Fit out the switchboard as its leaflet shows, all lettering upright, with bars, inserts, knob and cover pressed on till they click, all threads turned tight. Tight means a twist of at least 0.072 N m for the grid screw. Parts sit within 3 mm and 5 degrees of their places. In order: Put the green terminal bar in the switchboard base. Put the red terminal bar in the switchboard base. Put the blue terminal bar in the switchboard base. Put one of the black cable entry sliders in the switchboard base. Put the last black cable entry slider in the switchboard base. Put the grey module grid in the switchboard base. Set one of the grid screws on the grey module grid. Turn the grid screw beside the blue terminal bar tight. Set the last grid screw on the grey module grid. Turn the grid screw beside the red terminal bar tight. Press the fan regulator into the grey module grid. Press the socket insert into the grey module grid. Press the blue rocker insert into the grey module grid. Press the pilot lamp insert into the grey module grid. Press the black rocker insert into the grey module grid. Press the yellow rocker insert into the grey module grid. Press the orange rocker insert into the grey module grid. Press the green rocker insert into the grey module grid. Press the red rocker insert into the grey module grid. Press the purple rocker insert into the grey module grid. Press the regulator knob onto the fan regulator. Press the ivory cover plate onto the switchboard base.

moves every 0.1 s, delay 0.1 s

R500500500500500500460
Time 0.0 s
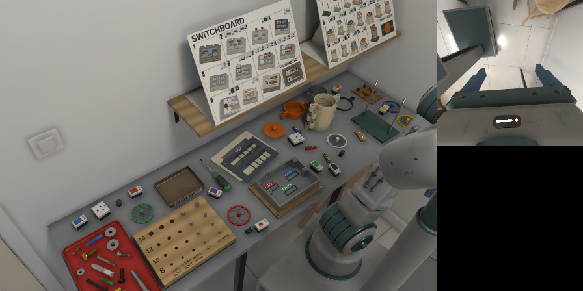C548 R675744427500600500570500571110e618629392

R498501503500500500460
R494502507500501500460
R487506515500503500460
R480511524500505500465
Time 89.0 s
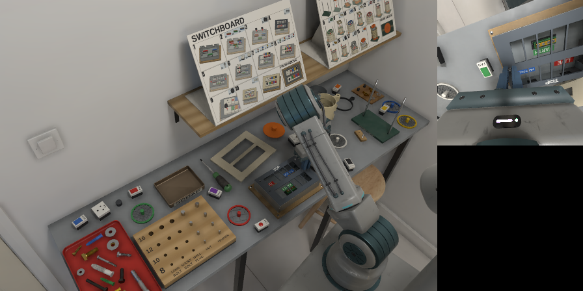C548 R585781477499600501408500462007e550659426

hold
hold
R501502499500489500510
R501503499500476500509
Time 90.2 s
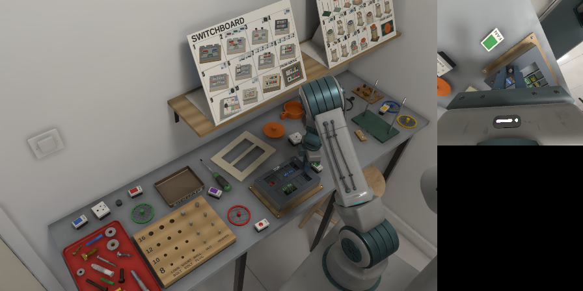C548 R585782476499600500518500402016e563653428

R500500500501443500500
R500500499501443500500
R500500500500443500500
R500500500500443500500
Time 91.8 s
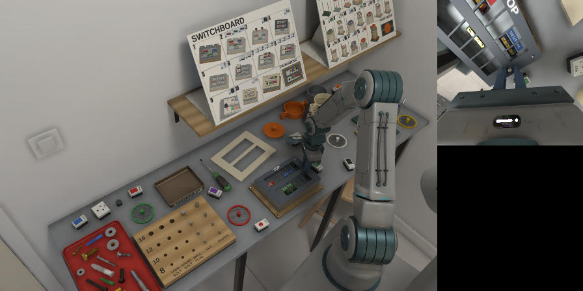C548 R585782476499600500478500598016e599649432

R500500500501443500500
R500500500501443500500
R500500500501443500500
R500500500500444500500
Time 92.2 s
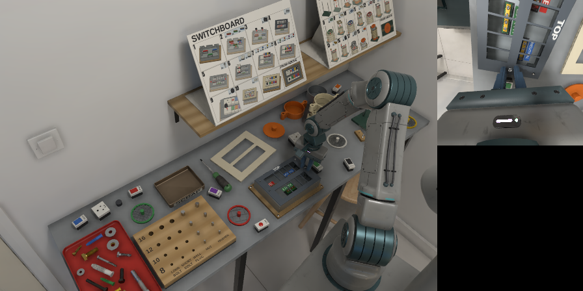C548 R585782476500600500415500552016e607650432

R501500500500444500500
R500500500500445500500
R500500500501454500500
R500500500500470500484
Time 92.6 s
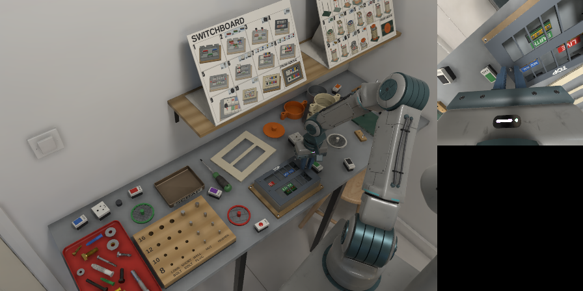C548 R585782476500600500402500478016e616654433

R500500500500504500500
R501500501500536500500
R501500501500554500500
R501500501500558500500
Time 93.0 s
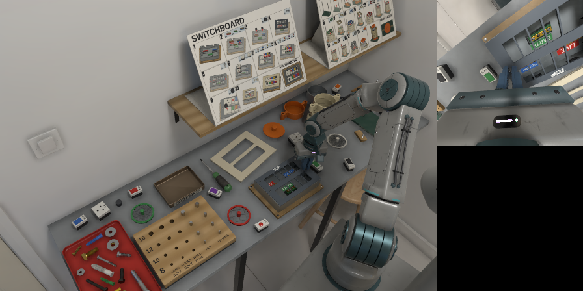C548 R585782476500600500400500492007e617654433

R501500501500559500500
R501500501500559500500
R500500501499558500500
R500500500499558500500
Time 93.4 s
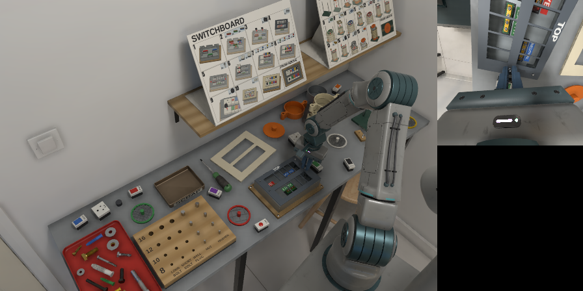C548 R585782476499600500425500566007e608651432

R500500500500558499500
R500500501500557499500
R500500501499557499500
R500500501499557500500
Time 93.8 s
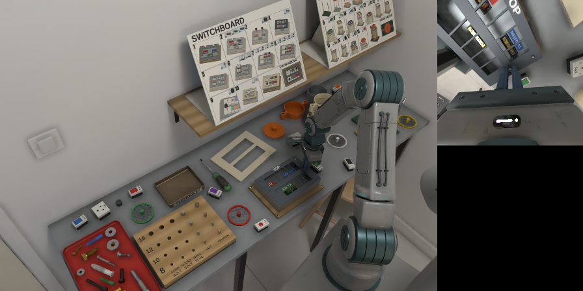C548 R585782476500600500496500600007e599649432

R500500501500557500500
R500500501500557500500
R500500501500557500500
R500501501500557500500
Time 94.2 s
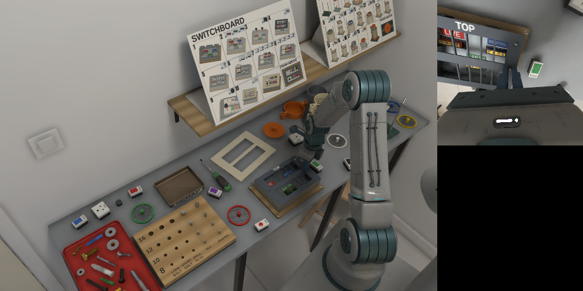C548 R585782476499600500569501573007e591648431

R500501501500557500500
R500501501499557500500
R500501501499557500500
R500501500499557500500
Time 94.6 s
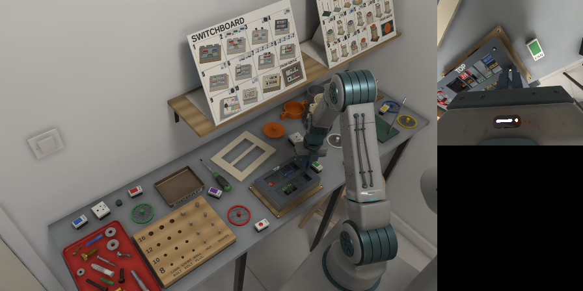C548 R585782476499600500600501502007e583648430

R500501499499557499500
R500501499499557500500
R500501500500557500500
R500501500500553500510
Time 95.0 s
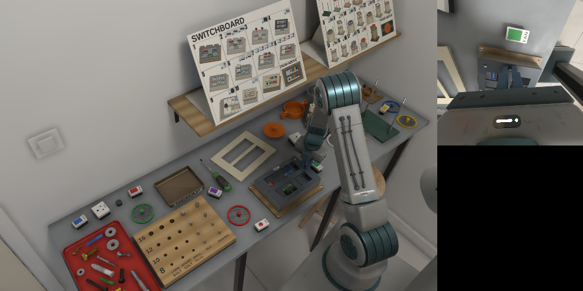C548 R585782476499600500572500430008e574649429

R500501500499535500509
hold
R500500500500502500500
R500500499
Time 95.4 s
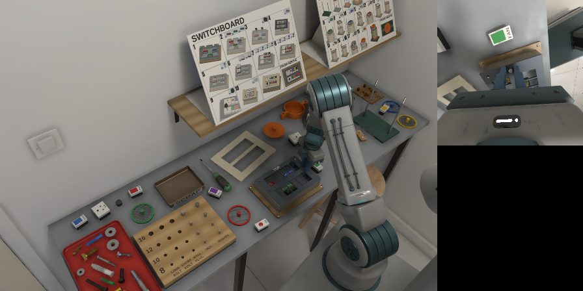C548 R585782477499600499538500407016e568651429

hold
R500500500500500500500
hold
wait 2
R500500500500491500500
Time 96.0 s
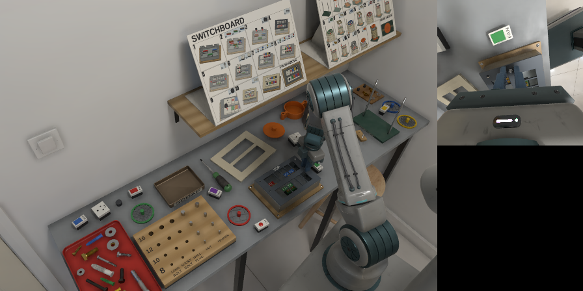C548 R585782476500600500538500407016e568651429

R500500500500480500500
R500500500500468500500
R501500500501460500500
R500500500501455500500
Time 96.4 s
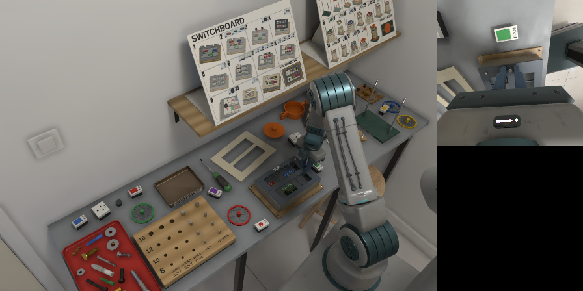C548 R585782476500600499559500419017e571650429

R500500500500455500500
R500500501500462500500
R500499501500472500500
R500499500500485500483
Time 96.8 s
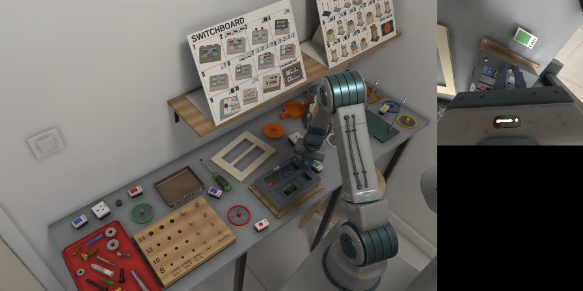C548 R585782476500600500594500467017e577649430

hold
hold
hold
R500501499500510500500
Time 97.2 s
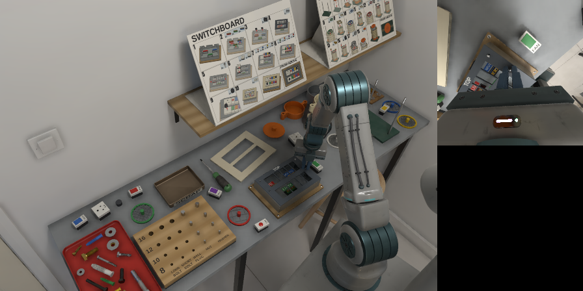C548 R585782477500600499598500480007e579649430

R500501499500527500500
R500501499500541500500
R500501500500547500500
R500501500499548500500
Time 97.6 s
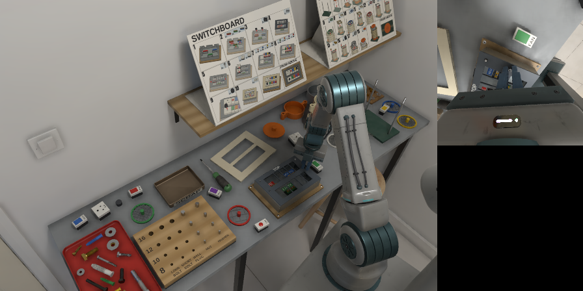C548 R585782476500600500587500451008e575649429

R500501500499547500500
R500501500500537500500e481506498
R500501500500520500500
R500501500500507500510
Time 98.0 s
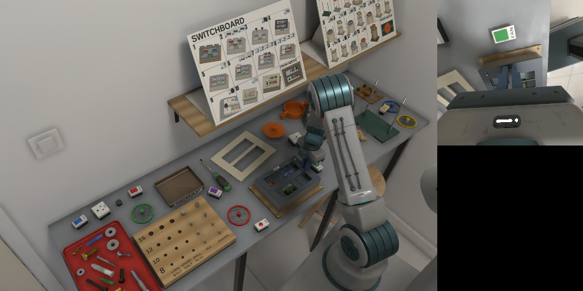C548 R585782476500600500543500410007e568651429

R500501500500501500509
hold
hold
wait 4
R500495500
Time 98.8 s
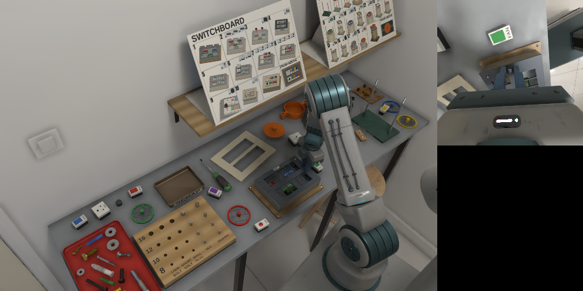C548 R585782476500600500538500407016e567651429

R502491501
R509490506
R518494513501499499500
R530498523502497497500
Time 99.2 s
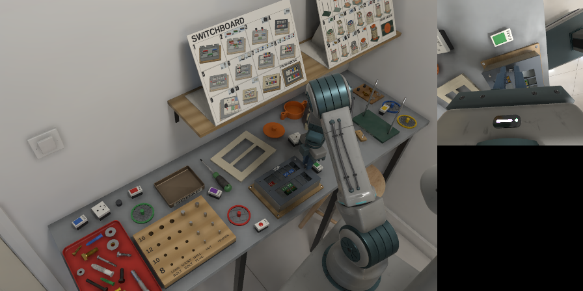C548 R587779478500600500538500408016e567650428

R540501530502496497500
R548503536502495497500
R552504538502495496500
R553503539503495496500
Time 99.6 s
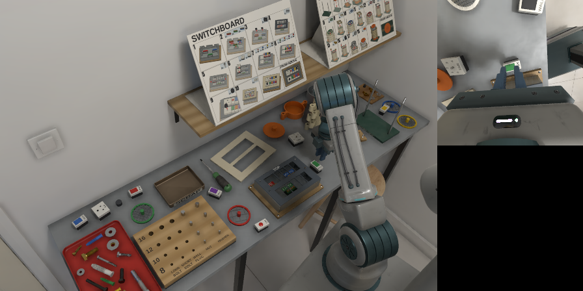C548 R604779490504600502543501410016e574654434

R552502538503495496500
R553501538503495496500
R553500539503495496500
R552499539503496496500
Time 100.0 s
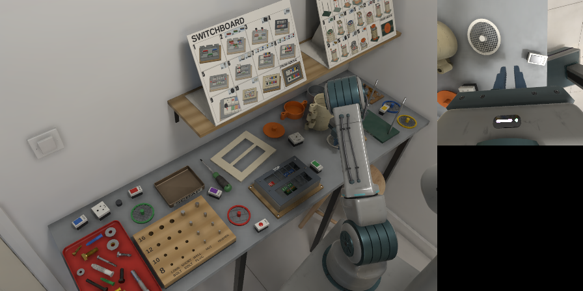C548 R625780505509599506550501413016e584663443

R552499539503496496500
R552501538503495496500
R551504537502495496500
R544509532502496497500
